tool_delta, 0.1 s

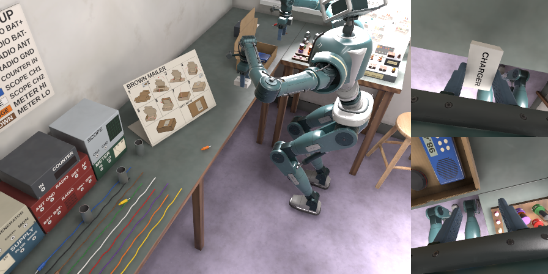R 442 936 1838, -1 100 1, 48 0 88, 64. L 187 939 1371, 0 100 1, 48 0 88, 44. Base. Camera 1083, 0 69 72, 100 0 0

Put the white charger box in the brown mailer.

R527525470505501478476 L508557504500500500490
